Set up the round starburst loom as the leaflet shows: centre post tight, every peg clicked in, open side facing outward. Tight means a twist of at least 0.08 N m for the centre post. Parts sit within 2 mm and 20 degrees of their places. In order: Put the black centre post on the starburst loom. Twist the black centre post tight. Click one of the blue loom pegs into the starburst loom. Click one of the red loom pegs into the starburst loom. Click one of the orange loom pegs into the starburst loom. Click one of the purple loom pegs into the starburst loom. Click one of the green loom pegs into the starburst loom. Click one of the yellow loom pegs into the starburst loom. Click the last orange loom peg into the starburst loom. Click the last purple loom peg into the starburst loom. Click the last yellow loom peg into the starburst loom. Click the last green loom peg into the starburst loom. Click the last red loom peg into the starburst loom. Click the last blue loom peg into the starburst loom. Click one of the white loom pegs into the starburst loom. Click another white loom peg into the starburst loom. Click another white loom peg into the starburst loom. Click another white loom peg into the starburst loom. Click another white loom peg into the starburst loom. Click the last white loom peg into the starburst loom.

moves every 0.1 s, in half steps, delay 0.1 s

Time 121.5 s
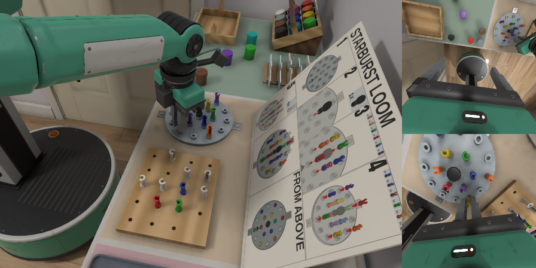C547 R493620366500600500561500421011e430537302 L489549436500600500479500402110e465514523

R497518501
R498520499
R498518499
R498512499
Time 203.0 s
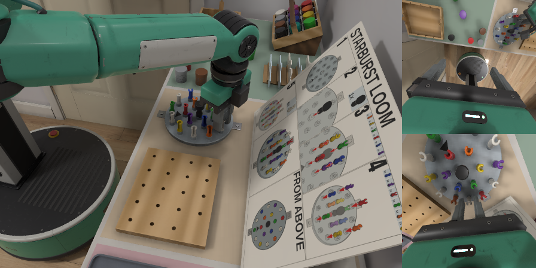C547 R517618368500600500565500576022e440543318 L490549436500600500479500402110e465514523

R473400521
R452402540
R438412551
R438424551499500502540e492454499
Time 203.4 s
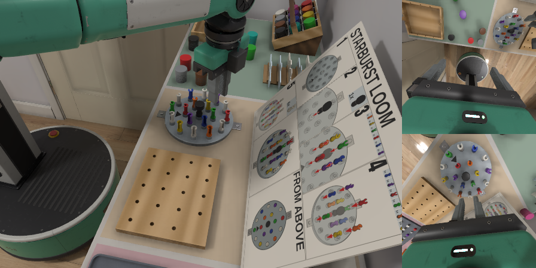C547 R510596373501600500565500576022e437530315 L490549436500600500479500402110e465514523

R453446538501500503540e497468503
R469466526501500503540e498482504
R484486511502500501540e501496503
R494496504500500500538e504500506
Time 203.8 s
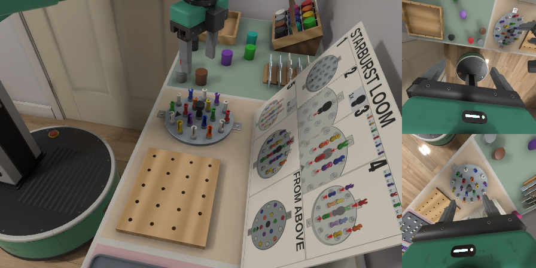C547 R502587380500600500565500576072e436524315 L489549436500600500479500402110e465514523

hold
hold
hold
hold
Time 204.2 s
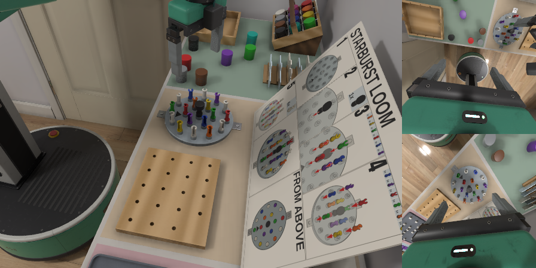C547 R501586381500600500565500576110e436524315 L490549436500600500479500402110e465514523

hold
hold
hold
hold
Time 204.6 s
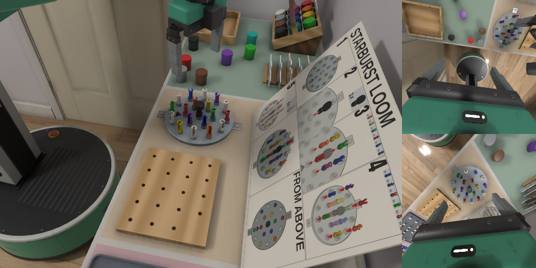C547 R501586381500600500565500576110e436524315 L490549436500600500479500402110e465514523

hold
hold
hold
hold
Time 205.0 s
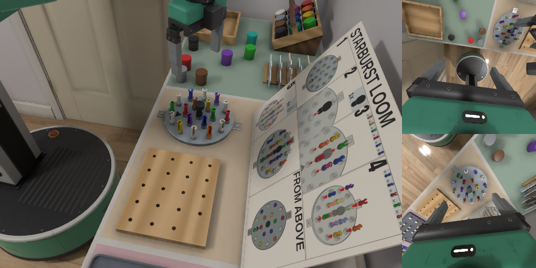C547 R501586381500600500565500576110e436524315 L490549436500600500479500402110e465514523

done
